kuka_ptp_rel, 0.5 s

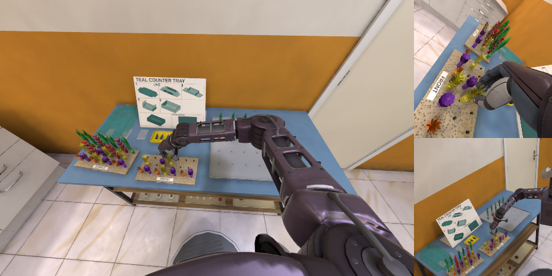R joints 73 20 -97 91 61 -43 21, 494 85 113, 0 0 -100, 51 86 0, 14, tips 13 26 104, 20 53 105, 5 52 106, -8 36 47, -18 35 42. Torso joints 730. Base. Head -12 50. Camera 127 -17 647, 63 -13 -77, -20 -98 0

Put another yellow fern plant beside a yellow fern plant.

PTP_REL {A1 -0.51, A2 -0.38, A3 -0.12, A4 -0.90, A5 -0.15, A6 0.47, A7 -0.39}
GRIP(0.0)
